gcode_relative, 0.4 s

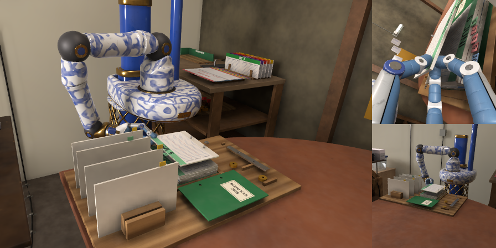R 279 -122 86, 79 61 6, 5 3 -100, 0, tips 0 -11 146, 6 4 145, -4 4 145. Base. Camera 1071 -516 524, -77 51 -39, 53 84 6

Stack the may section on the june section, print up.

G91 G1 X0.3 Y0.6 Z-1.9 A-5.4 B2.4 C-0.2 S0.0
M100 (thumb) 0.0 -20.5 14.1
M100 (index) 22.0 13.4 20.6
M100 (middle) -22.0 14.7 21.2
